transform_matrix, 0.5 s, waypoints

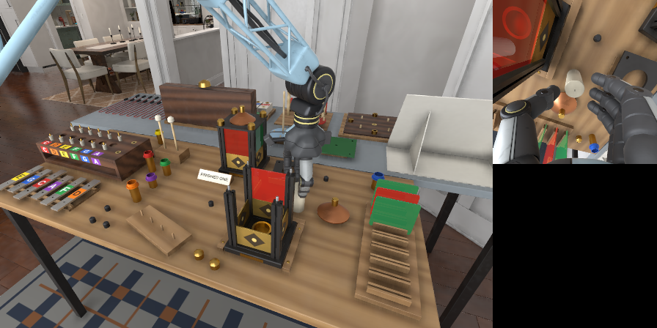R 720 -329 102, 3 1 -100, 97 26 4, 54, tips 0 -40 176, 30 37 178, 0 38 178, -30 38 178. Base. Camera 99 -362 541, 81 25 -53, 27 -96 -4
matrix: -0.257 0.966 0.035 0.720 0.966 0.257 0.014 -0.329 0.005 0.037 -0.999 0.102; gripper: 0.054; thumb: 0.000 -0.040 0.176; index: 0.030 0.037 0.178; middle: 0.000 0.038 0.178; ring: -0.030 0.038 0.178
base: 0.000 0.000 0.000

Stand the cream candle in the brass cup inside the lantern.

matrix: -0.258 0.966 0.037 0.720 0.966 0.257 0.013 -0.329 0.003 0.039 -0.999 0.075; gripper: 0.053; thumb: 0.000 -0.039 0.176; index: 0.030 0.036 0.178; middle: 0.000 0.037 0.178; ring: -0.030 0.037 0.178
